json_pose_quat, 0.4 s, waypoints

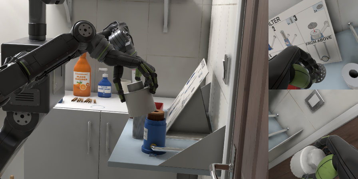R 406 -371 250, 32 -13 -94, 93 25 28, 70, tips 16 6 125, 21 92 125, 5 91 126, -13 85 122, -27 86 109. L 426 94 166, 5 -14 -99, -96 -27 0, 5, tips 15 -37 124, 22 -59 126, 4 -56 124, -12 -53 122, -27 -55 109. Base. Camera 438 -1524 498, -3 98 -20, 100 4 5
{"right": {"position": [0.406, -0.371, 0.250], "rotation": [0.170, 0.611, 0.772, 0.047], "gripper": 0.070, "thumb": [0.016, 0.006, 0.125], "index": [0.021, 0.092, 0.125], "middle": [0.005, 0.091, 0.126], "ring": [-0.013, 0.085, 0.122], "little": [-0.027, 0.086, 0.109]}, "left": {"position": [0.426, 0.094, 0.166], "rotation": [0.044, 0.796, -0.601, 0.061], "gripper": 0.005, "thumb": [0.015, -0.037, 0.124], "index": [0.022, -0.059, 0.126], "middle": [0.004, -0.056, 0.124], "ring": [-0.012, -0.053, 0.122], "little": [-0.027, -0.055, 0.109]}, "base": [0.000, 0.000, 0.000]}

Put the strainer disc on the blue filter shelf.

{"right": {"position": [0.406, -0.373, 0.250], "rotation": [0.167, 0.610, 0.773, 0.049], "gripper": 0.055, "thumb": [0.019, 0.050, 0.115], "index": [0.019, 0.064, 0.123], "middle": [0.006, 0.076, 0.124]}, "left": {"position": [0.425, 0.114, 0.076], "rotation": [0.043, 0.795, -0.602, 0.058], "gripper": 0.000, "thumb": [0.017, -0.047, 0.120], "index": [0.021, -0.048, 0.122], "middle": [0.004, -0.055, 0.123]}, "base": [-0.001, 0.000, 0.000]}
